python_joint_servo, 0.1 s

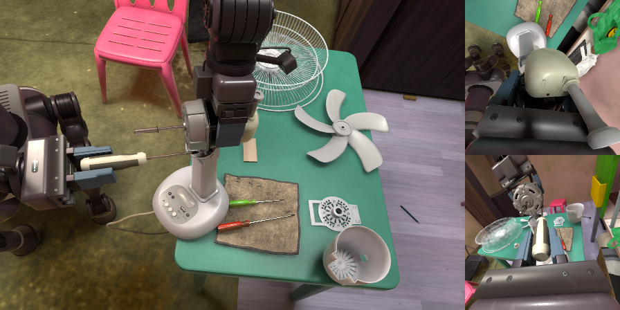R joints 67 6 -70 80 -9 -6 71, 524 327 1025, 21 98 -4, 97 -22 -8, 25. L joints 64 102 -72 103 107 -59 91, 532 517 1054, 20 -14 -97, 96 -19 22, 74. Torso joints 247. Camera 788 368 1447, -42 30 -86, 43 90 10
right.servo_j([1.169, 0.104, -1.226, 1.397, -0.150, -0.104, 1.241])
right.gripper.move(0.025)
left.servo_j([1.115, 1.785, -1.249, 1.802, 1.860, -1.022, 1.597])
left.gripper.move(0.074)
torso.move(0.247)

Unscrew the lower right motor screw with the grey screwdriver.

right.servo_j([1.145, 0.097, -1.200, 1.405, 0.113, -0.107, 1.445])
right.gripper.move(0.000)
left.servo_j([1.115, 1.785, -1.247, 1.796, 1.884, -1.026, 1.585])
left.gripper.move(0.065)
